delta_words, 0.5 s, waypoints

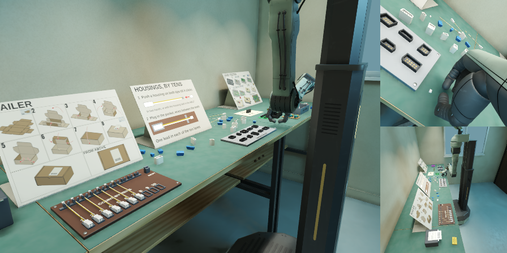R 475 351 1325, 0 100 0, -80 0 60, 1, tips 22 42 129, 24 71 131, 8 52 89, -13 49 79. Base. Camera 1157, 0 26 96, 100 2 0

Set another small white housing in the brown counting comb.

R left 14 down 27 near 12 ccw 1 open 1t500500500i500500500m500500500r500500500 B500500500
